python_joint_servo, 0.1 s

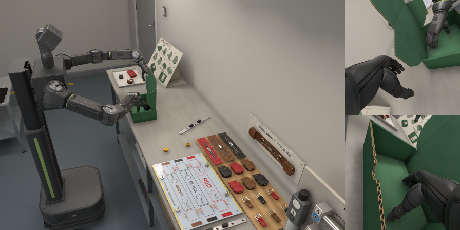R joints 67 27 -84 85 60 -46 16, 572 -12 833, 2 1 -100, 69 73 2, 81, tips 13 -11 103, 18 89 104, 3 89 104, -11 90 102, -24 88 86. L joints 79 37 -74 58 103 -62 -42, 665 212 956, 3 -4 -100, -58 82 -5, 52, tips 13 -7 105, 17 -72 105, 3 -72 105, -10 -72 102, -23 -74 92. Torso joints 701. Base. Camera 275 -1713 1947, 24 80 -55, 96 -29 1
right.servo_j([1.169, 0.472, -1.473, 1.484, 1.044, -0.803, 0.280])
right.gripper.move(0.081)
right.move_thumb(0.013, -0.011, 0.103)
right.move_index(0.018, 0.089, 0.104)
right.move_middle(0.003, 0.089, 0.104)
right.move_ring(-0.011, 0.090, 0.102)
right.move_little(-0.024, 0.088, 0.086)
left.servo_j([1.379, 0.645, -1.289, 1.004, 1.791, -1.074, -0.725])
left.gripper.move(0.052)
left.move_thumb(0.013, -0.007, 0.105)
left.move_index(0.017, -0.072, 0.105)
left.move_middle(0.003, -0.072, 0.105)
left.move_ring(-0.010, -0.072, 0.102)
left.move_little(-0.023, -0.074, 0.092)
torso.move(0.701)
base.move(0.000, 0.000, 0.000)

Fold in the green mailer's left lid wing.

right.servo_j([1.169, 0.460, -1.480, 1.462, 1.061, -0.813, 0.267])
right.move_thumb(0.013, -0.010, 0.104)
right.move_index(0.017, 0.089, 0.104)
right.move_middle(0.003, 0.090, 0.106)
right.move_little(-0.024, 0.087, 0.086)
left.servo_j([1.384, 0.597, -1.295, 0.990, 1.768, -1.058, -0.684])
left.gripper.move(0.053)
left.move_thumb(0.013, -0.006, 0.105)
left.move_little(-0.023, -0.075, 0.092)
